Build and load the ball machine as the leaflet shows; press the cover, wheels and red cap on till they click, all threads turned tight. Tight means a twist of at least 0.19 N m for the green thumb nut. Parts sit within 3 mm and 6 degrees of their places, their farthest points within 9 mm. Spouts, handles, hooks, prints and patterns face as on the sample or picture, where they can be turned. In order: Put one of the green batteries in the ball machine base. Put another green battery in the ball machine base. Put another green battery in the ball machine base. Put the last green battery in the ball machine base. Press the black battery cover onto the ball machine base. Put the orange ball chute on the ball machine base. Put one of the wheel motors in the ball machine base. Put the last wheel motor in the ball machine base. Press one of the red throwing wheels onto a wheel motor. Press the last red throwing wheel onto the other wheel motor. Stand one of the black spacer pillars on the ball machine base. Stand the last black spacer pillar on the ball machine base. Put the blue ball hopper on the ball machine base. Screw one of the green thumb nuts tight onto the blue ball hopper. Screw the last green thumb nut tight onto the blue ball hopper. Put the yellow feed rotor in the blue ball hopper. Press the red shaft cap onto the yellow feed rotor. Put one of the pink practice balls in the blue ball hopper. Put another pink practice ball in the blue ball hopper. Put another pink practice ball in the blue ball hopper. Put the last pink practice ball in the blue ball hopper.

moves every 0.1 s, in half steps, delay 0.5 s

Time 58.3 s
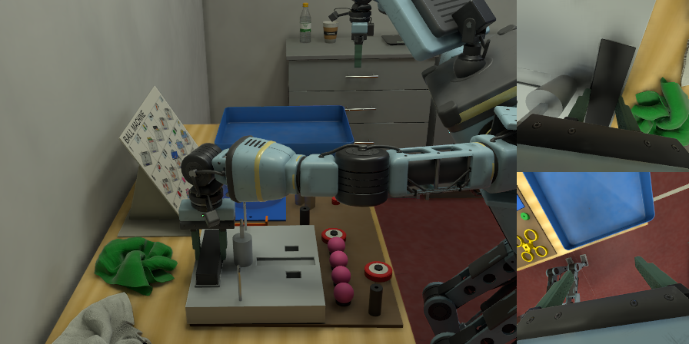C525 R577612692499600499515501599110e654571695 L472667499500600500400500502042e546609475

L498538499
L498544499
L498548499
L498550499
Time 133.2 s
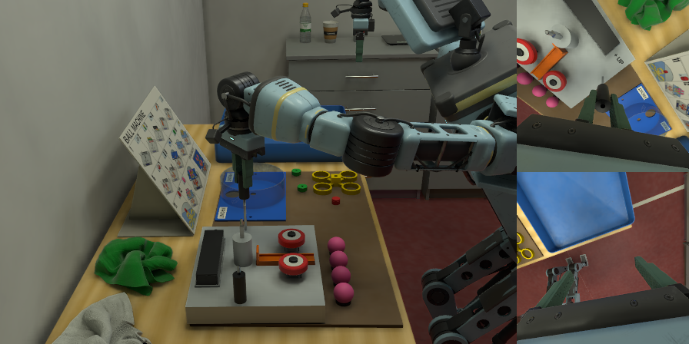C525 R581612709499600499515501599110e658572712 L490639531500600500441500581023e552599488

L500508500
L500510500
L500510500498500499500
L500510500
L500510500
L500510500
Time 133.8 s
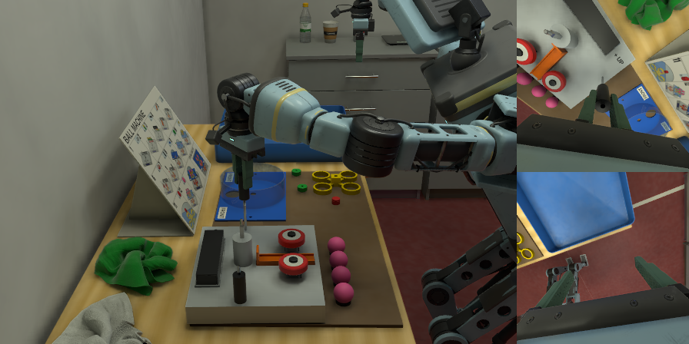C525 R581612709499600499515501599110e658572712 L490640531500600500441500581023e552599487

L500510500
L500508500
L500508500
L500508500
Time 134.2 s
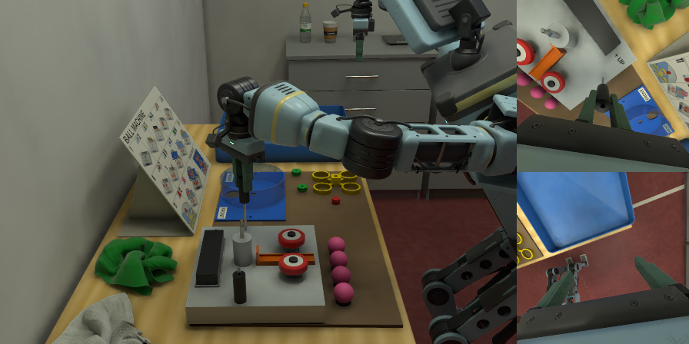C525 R581612709499600499515501599110e658572712 L490643531500600500441501581023e552600488

hold
hold
hold
L500510500
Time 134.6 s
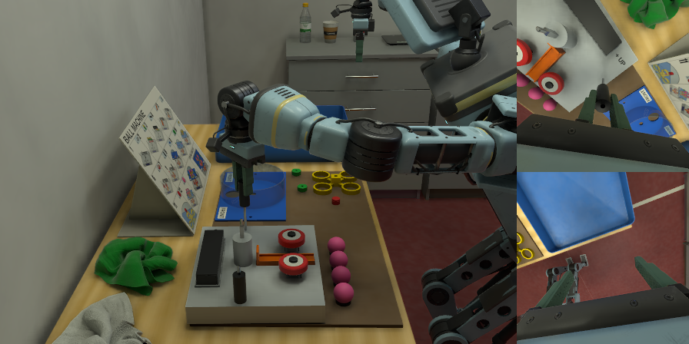C525 R581612709499600499515501599110e658572712 L490645531500600500441501581023e552601487

L500524500e503504495
L500542500
L499550502
L500554500
L500548500
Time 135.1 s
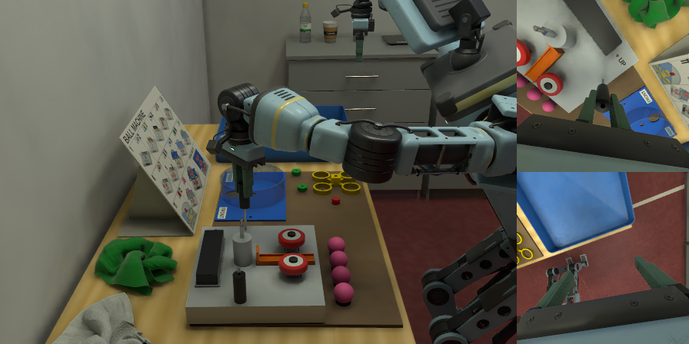C525 R581612709499600499515501599110e658572712 L490646531500600500441500581023e552602487

L500534500499500502500
L500518500499500502510
L500506500500500500508
L500502500
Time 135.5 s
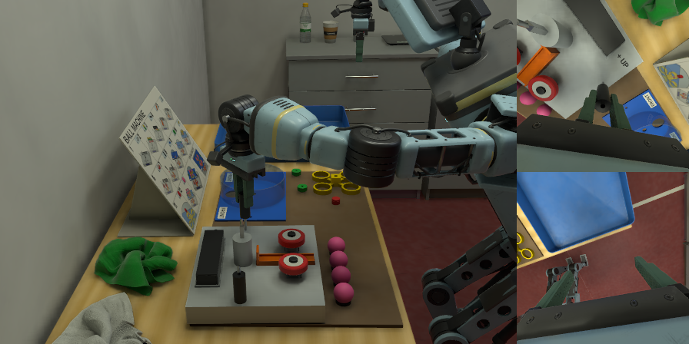C525 R581612709499600499515501599110e658571712 L490655531501600500441501581023e552606486

hold
L500498500
L500486500
L500472500
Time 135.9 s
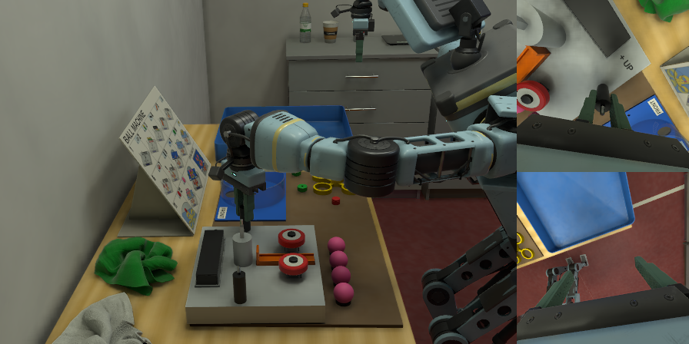C525 R581612709499600499515501599110e658571712 L490661531500600499441500581031e552609485

L502454501
L501440503e502464505
L503436512e498464513
L507444526500502500492e499474515
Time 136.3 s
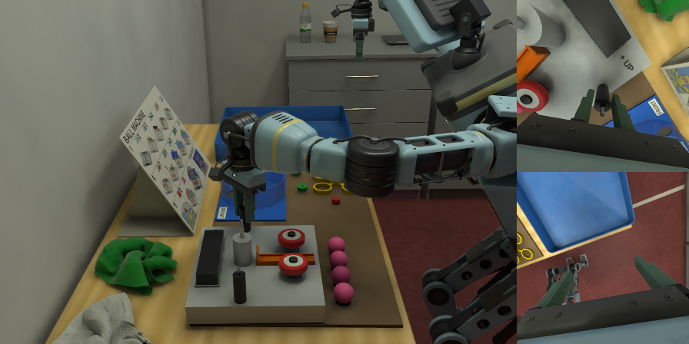C525 R581612709499600499515501599110e658571712 L490660531500600499441500581031e552608486

L514468545e494486522
L519488562500504500500e491494527
L522512578e488504534
L525526586500504500500e486506538
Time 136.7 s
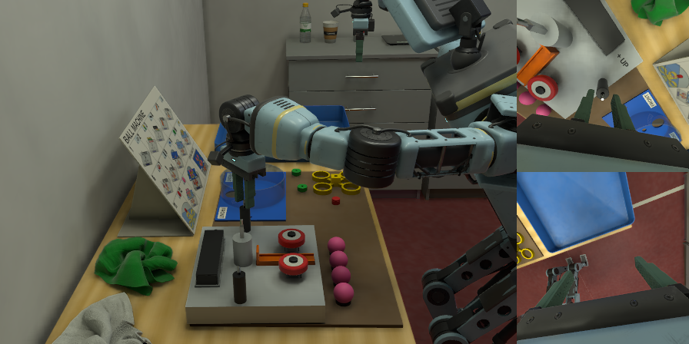C525 R581612709499600499515501599110e658571712 L490649532500600500441500581031e552602487

L526534588500506500500
L525536586
L525536586503504499500
L524534583503506499500
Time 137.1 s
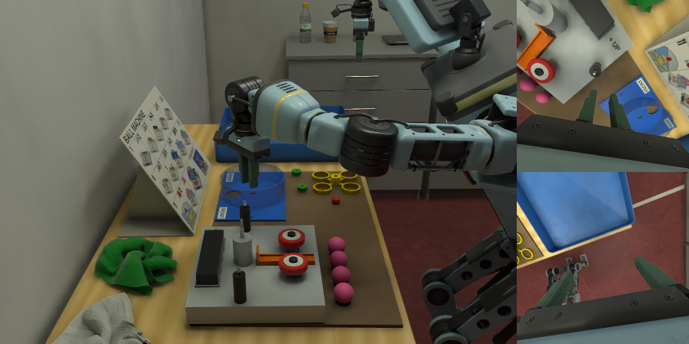C525 R581612709499600499515501599110e658571712 L494645545500600499443500582023e550601493

L520536572500504500500
L516536559500502500500e496510540
L510536538500502500500e498508526
L506528521e497514514
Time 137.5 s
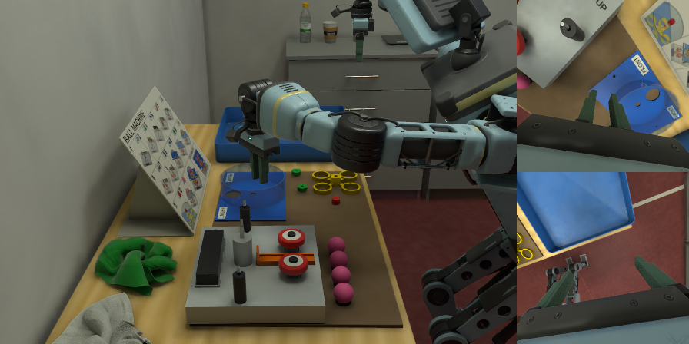C525 R581612709499600499515501599110e658572712 L500653564500600500446500584023e548604503

L504522506e498514504
L502508501
hold
L500502500
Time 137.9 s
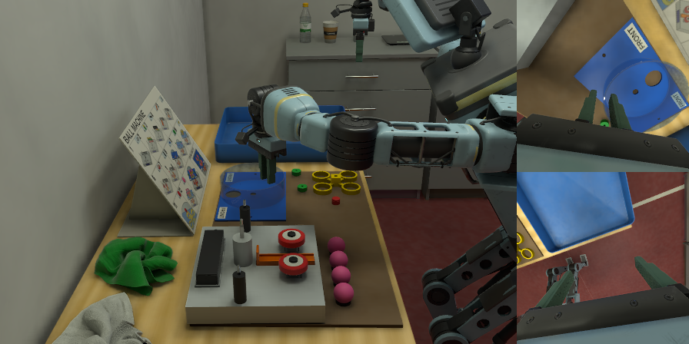C525 R581612709499600499515501599110e658571713 L504660577500600500448500585023e547606512

hold
hold
hold
L500512500
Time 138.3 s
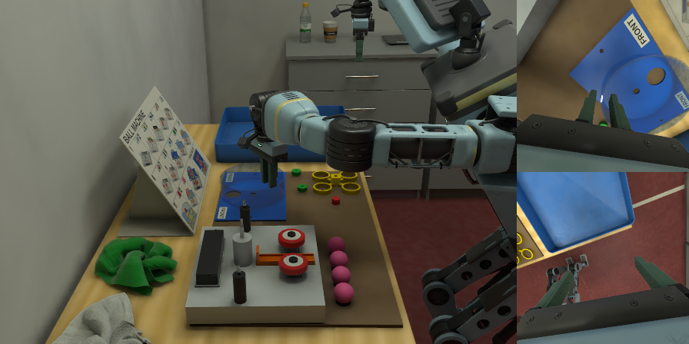C525 R581612709499600499515501599110e658571712 L505663577500600500448500585023e546608512

L500526500
L500540500500502500500
L500542500
L500532500
L498518499
hold
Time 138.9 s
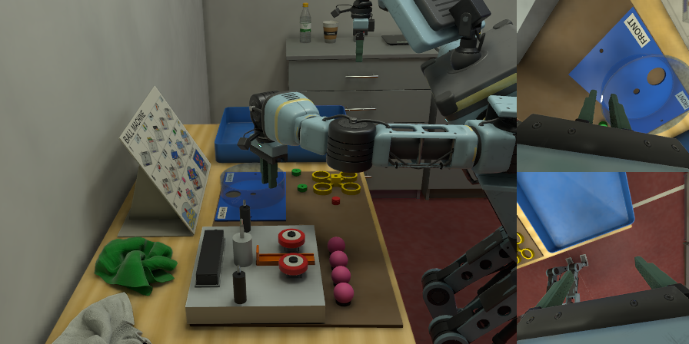C525 R581612709499600499515501599110e658571712 L505665577500600500448500585023e546610512

hold
L500498500500500500477
hold
hold
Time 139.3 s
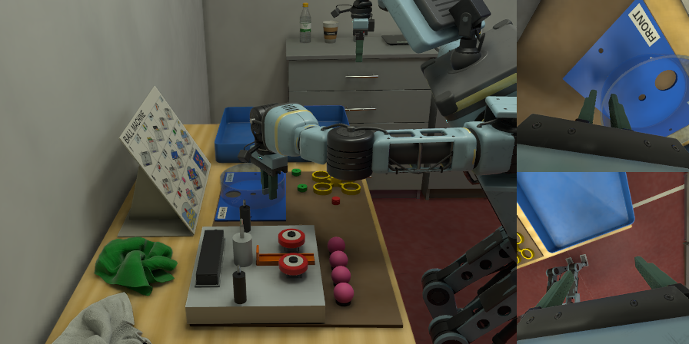C525 R581612709499600499515501599110e658571712 L505672578500600500449500586023e546614512

hold
hold
hold
L503488499500498500500
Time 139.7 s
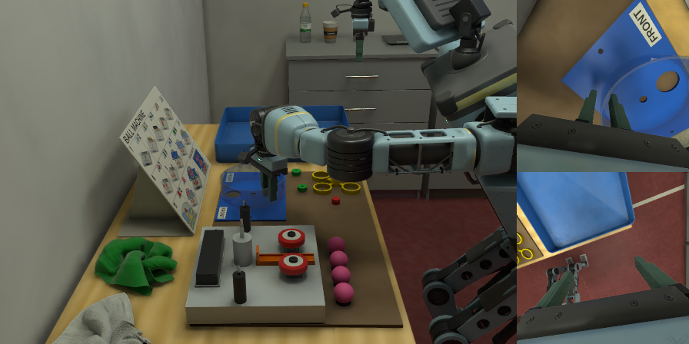C525 R581612709499600499515501599110e658571712 L505673577500600500449500586012e546614512

L504474497500496500500
L504454495502490501500
L511440492502482501500e502466481
L514436485502474501500e503464475
L518438482502468501500e506468470
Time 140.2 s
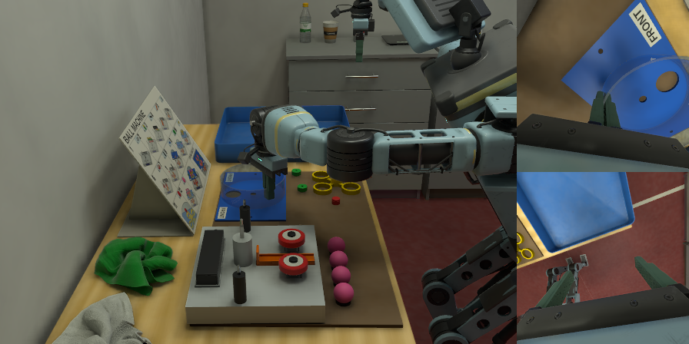C525 R581612709499600499515501599110e658571712 L505673577500600500448500585001e546614512

L518440482502466501500e508468470
L517442484503464504500
L517446484503464504500
L515450483502464501500
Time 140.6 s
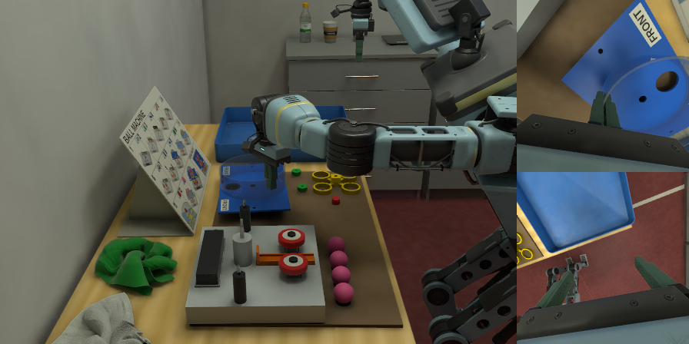C525 R581612709499600499515501599110e658572712 L507662575501600499437501578001e547608509

L513452486502464501500
L511462487502466501500
L508472488502466501500
L506480487502464501500e508482484
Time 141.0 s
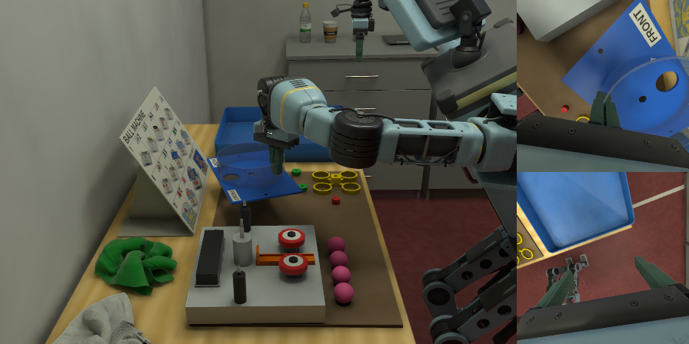C525 R581612709499600499515501599110e658571713 L511650571500600500419500558001e548601503

L506482487501464503500
L503484488501466503500
L500480491503466504500
L499488488501464503500
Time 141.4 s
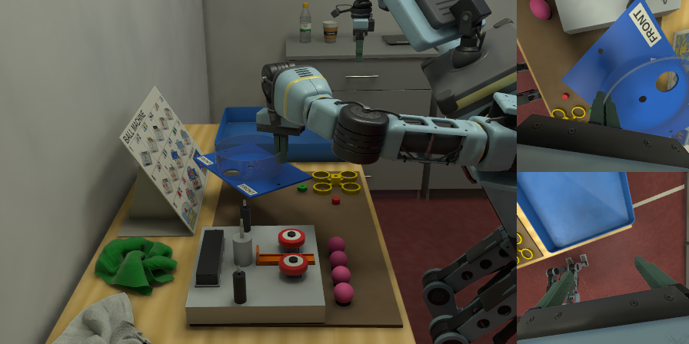C525 R581612709499600499515501599110e658571713 L513642568501600500406501534001e549598500

L499488488501464503500
L496490489501466503500
L495490488501466503500
L493490488498466504500
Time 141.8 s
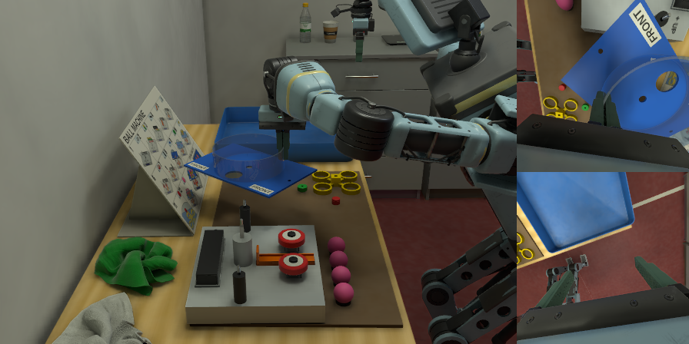C525 R581612709499600499515501599110e658572712 L514639565500600500400500507001e550595498

L490490488498464504500e504486495
L488490488501464503500
L485490486501464503500
L484492483499464502500
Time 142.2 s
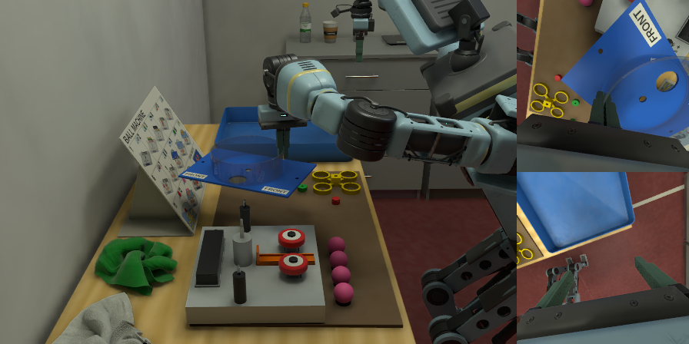C525 R581612709499600499515501599110e658572712 L513637563500600501402500479001e551595496

L484490483498466504500
L484488483498466504500
L480490481499464502500
L478490481499464502500
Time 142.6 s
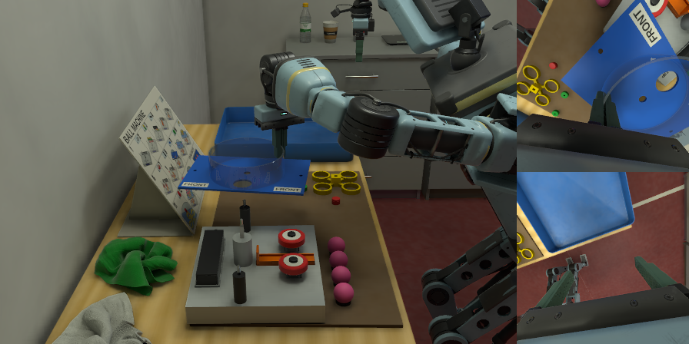C525 R581612709499600499515501599110e658572712 L511636560500600501412500453001e551593495

L477490478499466502500e504490497
L477490478498466504500e503488499
L476492475498464504500e500494500
L475492474499464502500e503494499
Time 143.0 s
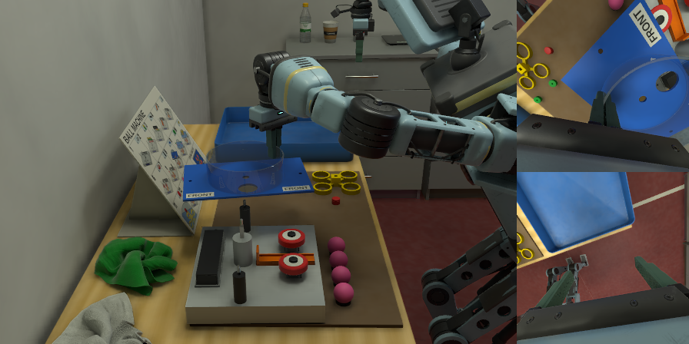C525 R581612709499600499515501599110e658572712 L507634556500600500428500431001e552592494

L474492472499464502500
L474494472497466501500
L473494469497466501500
L474496467496464503500
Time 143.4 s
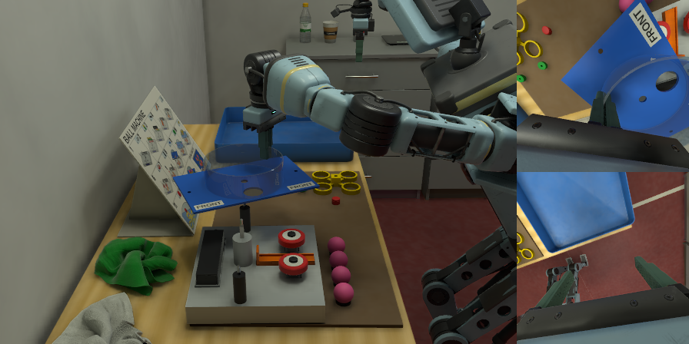C525 R581612709499600499515501599110e658571712 L502633551499600500449500414001e552591494

L473496465496464503500
L472496462497464501500
L473496460497464501500
L473496460497464501500
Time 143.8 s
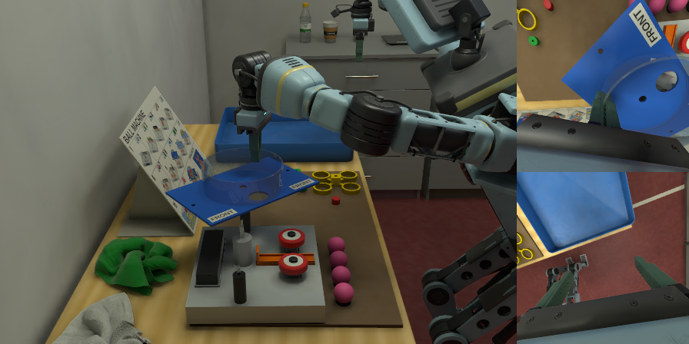C525 R581612709499600499515501599110e658572712 L495632545500600500474500403001e552591494

L472496457497464501500e498496508
L473496456497466501500e501492507
L474496452497464501500
L474496452497464501500
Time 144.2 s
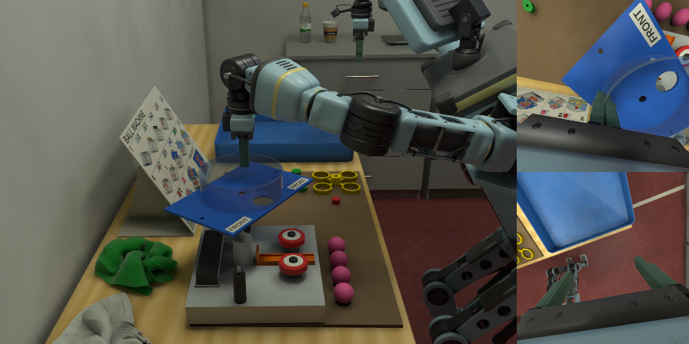C525 R581612709499600499515501599110e658572712 L489632537499600500502500400001e552592494

L476500453498466499500
L479500456498470499500
L485504466497478501500
L491508478497484501500
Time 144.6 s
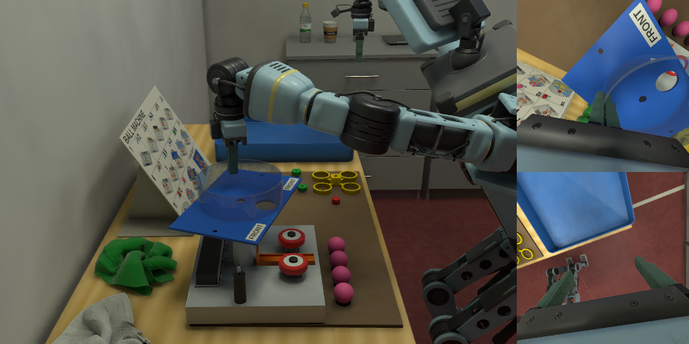C525 R581612709499600499515501599110e658572712 L483631528499600500529500404001e552591495

L495508487
L498504495496498498500
hold
hold
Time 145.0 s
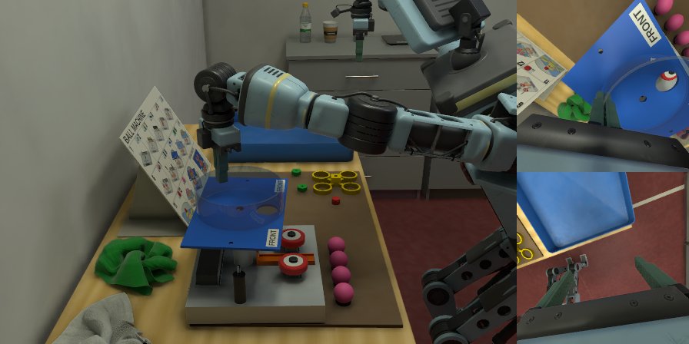C525 R581612709499600499515501599110e658572712 L478632519499600500550500413001e551592497

L503496499499500497500
hold
hold
hold
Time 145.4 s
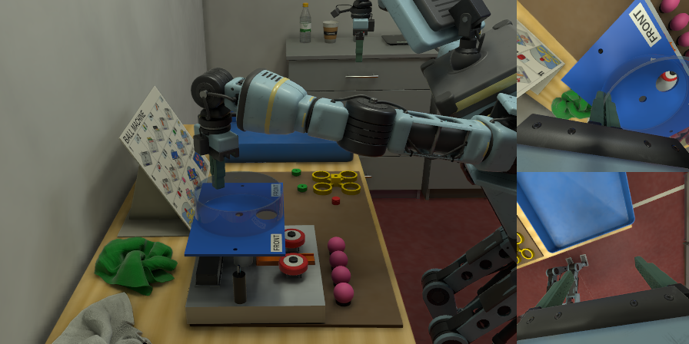C525 R581612709499600499515501599110e658572712 L477634517499600499553500415001e551593497

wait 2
L503498499
hold
L503496499
hold
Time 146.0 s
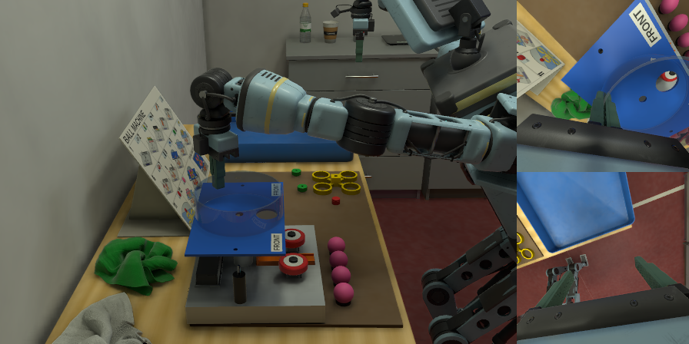C525 R581612709499600499515501599110e658572712 L477634517499600500553500415001e551593498

hold
L503498499496498498500
L504502500
L505506503
L506508501497500496500
L504508500
L502508501
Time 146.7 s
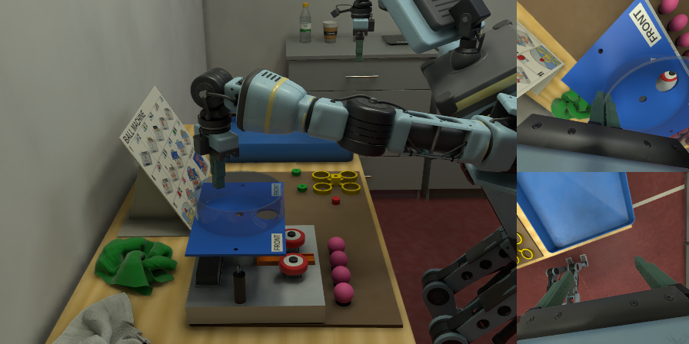C525 R581612709499600499515501599110e658572712 L477634517499600500554500416001e551593497

L500508500
L503508499
L503508499
L502508501
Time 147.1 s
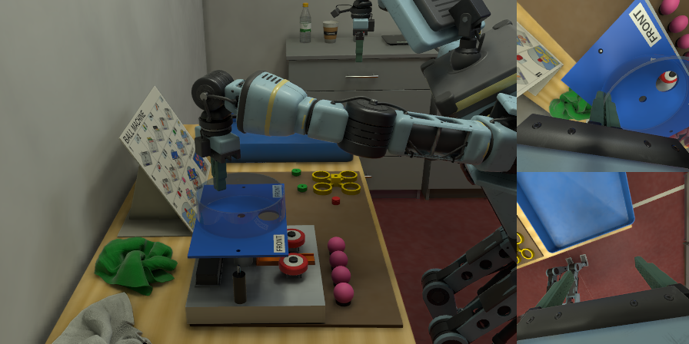C525 R581612709499600499515501599110e658572712 L478635517500600499554499416001e551594496

L500508500
L501508498
L501508498
L503508499
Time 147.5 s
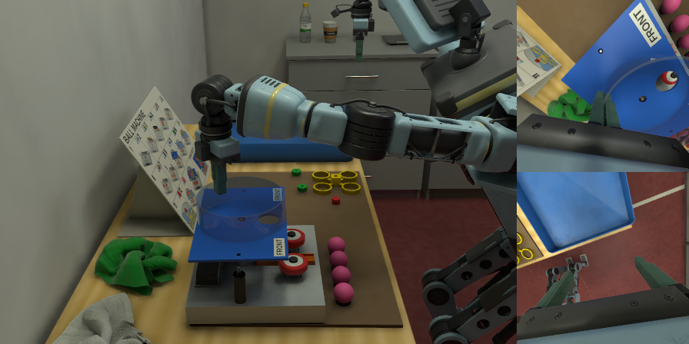C525 R581612709499600499515501599110e658572712 L478638517500600499554499416001e551595495

L502508501
L502508501
L502508501
L503508499
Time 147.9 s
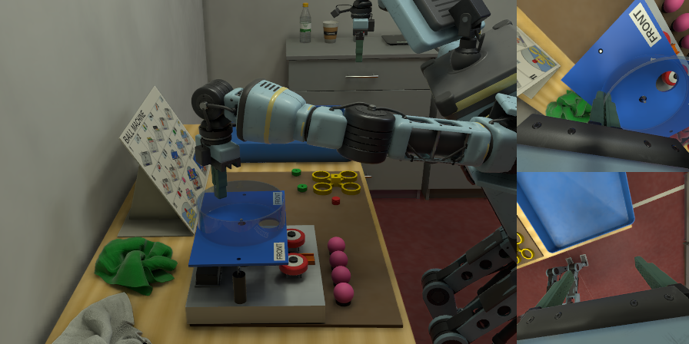C525 R581612709499600499515501599110e658572712 L478640517500600499554499416001e551597495

L503508499
L502508501
L502506501e502496496
Re501498498 L500506500e503496495
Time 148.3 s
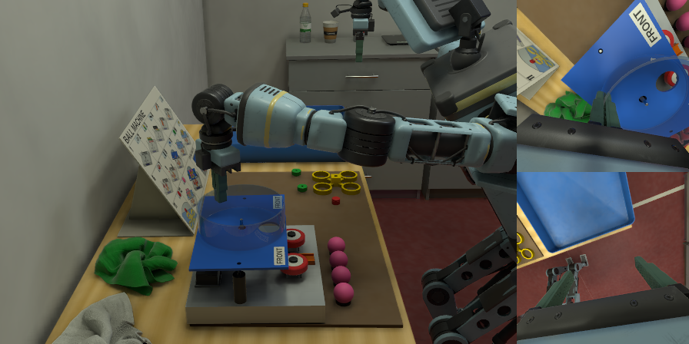C525 R581612709499600499515501599110e658572712 L478643517500600499554499416001e551598494

L501508498e501502498
Re499508497 Le499506502
R500502500500500500500 L500498500
hold
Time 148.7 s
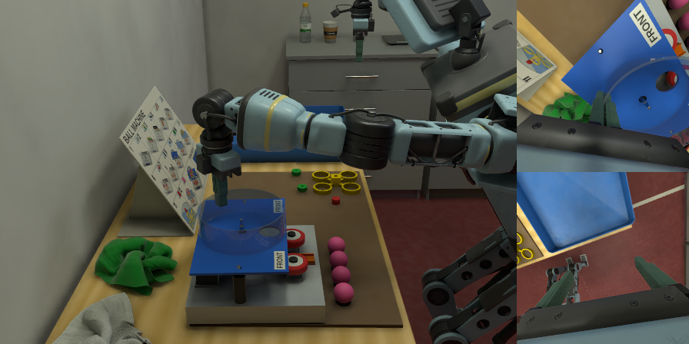C525 R581612709499600499515501599110e658571713 L478645517500600499554499416001e551599493

hold
hold
R500500500
hold
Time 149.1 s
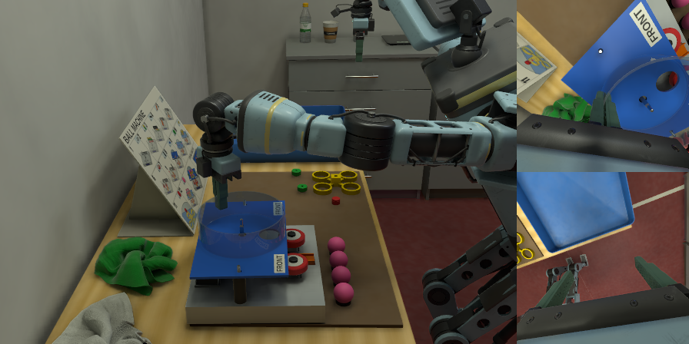C525 R581612709500600499515501599110e658572712 L478647517500600499554499416001e550599493

L503500499500500500514
hold
hold
hold
L500498500
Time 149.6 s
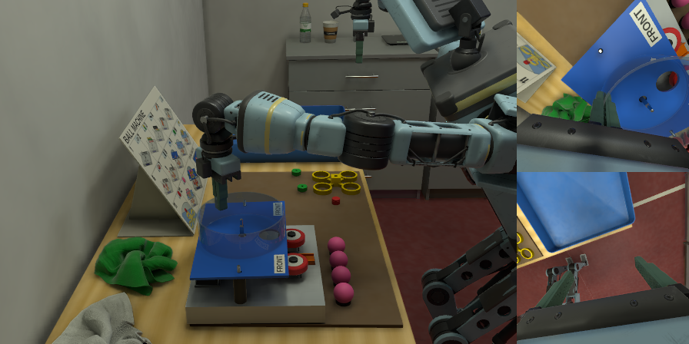C525 R581613709500600499515501599110e658572712 L478647517501600499554499416001e550599493

L500486500
R500500500 L500470500
L501450503
L505438509502500501525
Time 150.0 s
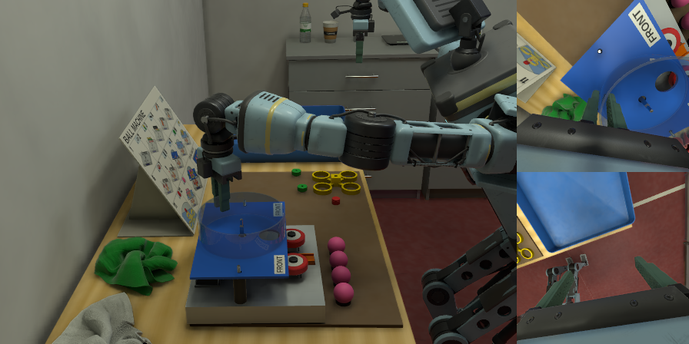C525 R581613709500600499515501599110e658572712 L478647517500600499554499416015e551599493

L514440522
L522454537500498500500
L532474558
L542494574
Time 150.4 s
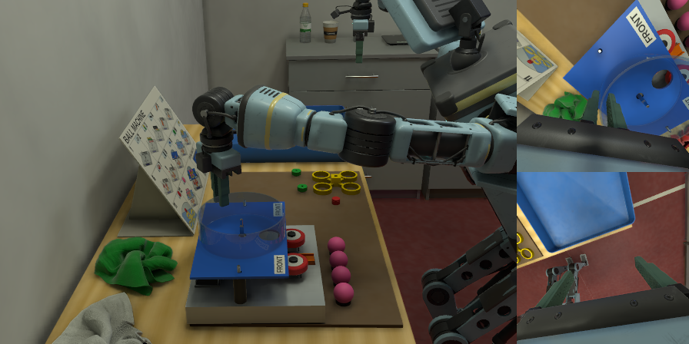C525 R581613709500600499515501599110e658572712 L478641517501600499554499416015e551596495

L548512584500498500500e503498488
L549524586e502496496
L549530586500498500500e497502505
L549532586
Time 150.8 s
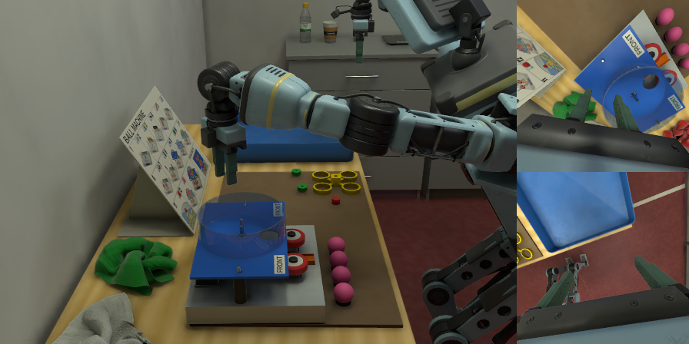C525 R581613709500600499515501599110e658572712 L483631525500600499555500416040e552592495

L548530588501498498500
L549532586
L549532586500498500500
L549532586e490506539
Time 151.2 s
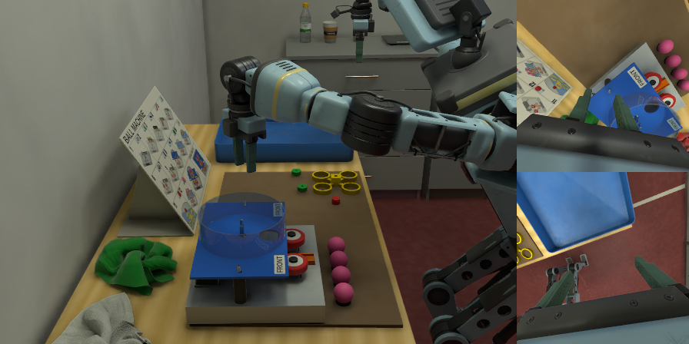C525 R581613709500600499515501599110e658571713 L494635543500600499556499417040e552591494

L548534588e492502543
L549532586502498501500
L549532586
L549532586501498498500
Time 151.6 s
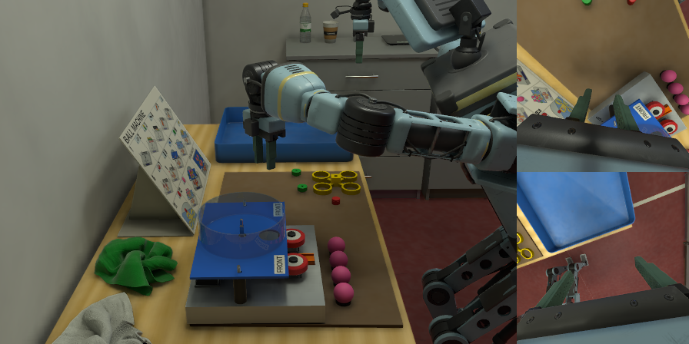C525 R581613709500600499515501599110e658571713 L505642562500600499557499418040e550594500

L548534584501498498500
L544534579e498510559
L536536564
L526538546500498500500
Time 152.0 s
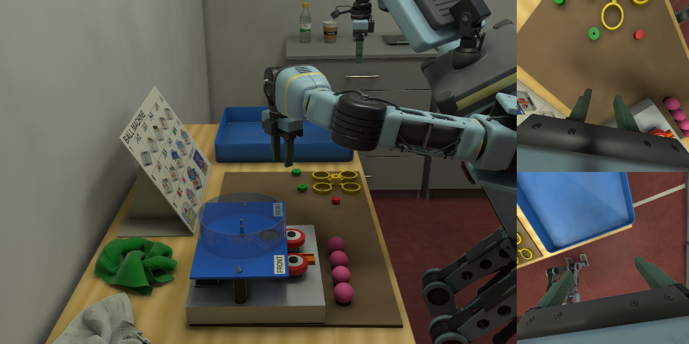C525 R581613709500600499515501599110e658571713 L516649581499600499558500419040e548595510

L515536528
L507530512
L503522504
L500512500
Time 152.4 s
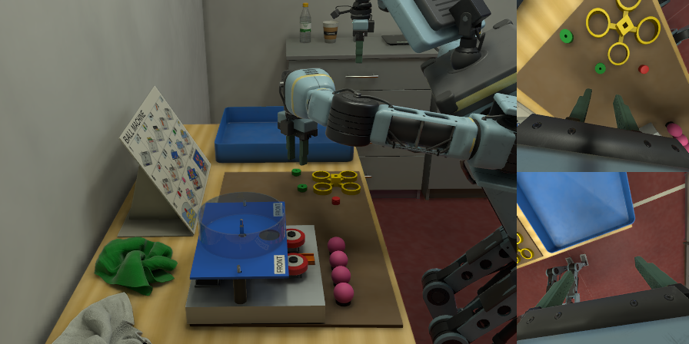C525 R581613709500600499515501599110e658571713 L526656597500600500559500419040e548598523

hold
hold
hold
hold
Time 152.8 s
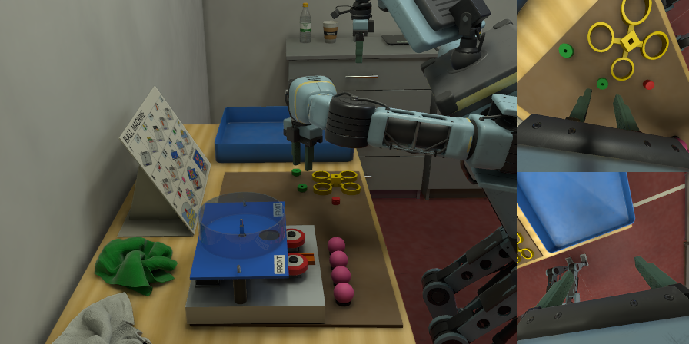C525 R581613709500600499515501599110e658571713 L529663601500600500560499420040e548602526

L500500500
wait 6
L497514501
L497530501
L500548500
L500556500e498524504
L500556500502502501500
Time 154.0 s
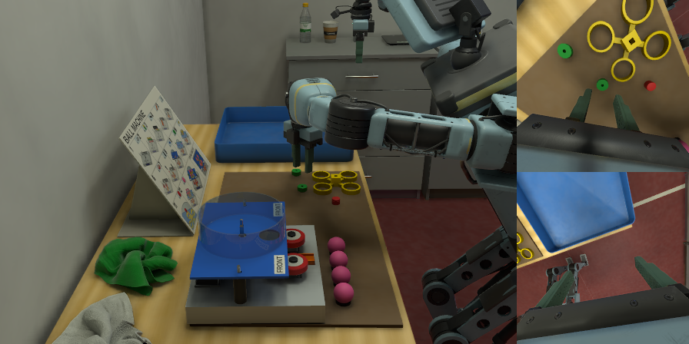C525 R581613709500600499515501599110e658571713 L529663601500600500560500420040e547602526

L499548502
L500532500500500500500
L500516500
L500506500
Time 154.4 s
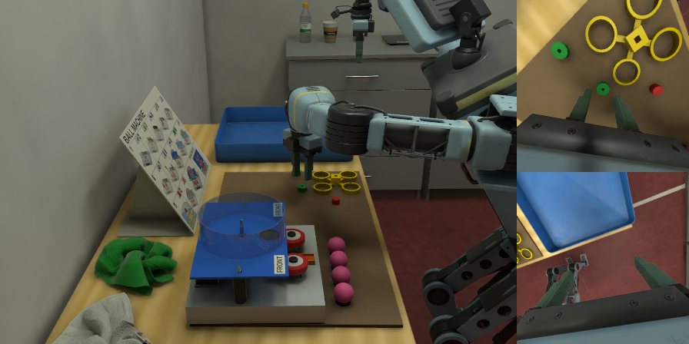C525 R581613709500600499515501599110e658571713 L528673601501600500560499420040e547607527

L500502500
hold
L500500500500500500480
hold
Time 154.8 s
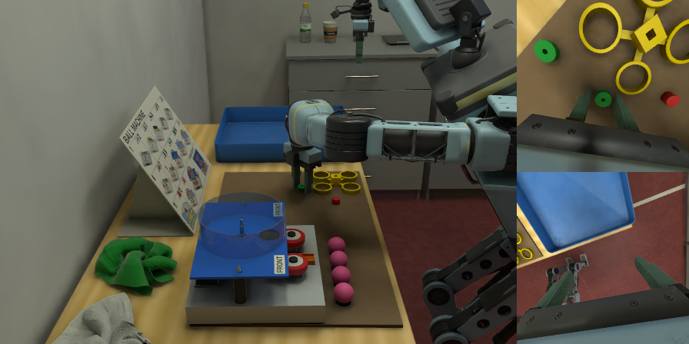C525 R581613709500600499515501599110e658571713 L528680601500600500559500419040e547611527

hold
hold
hold
hold
L499492497500500500490
